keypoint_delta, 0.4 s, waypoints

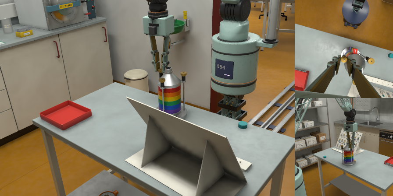R 30 524 1411, 0 100 0, 83 0 -56, 26. Base. Camera 756, -3 44 90, 100 6 0

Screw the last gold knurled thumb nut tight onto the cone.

R500500500488500508513500492 B500500500
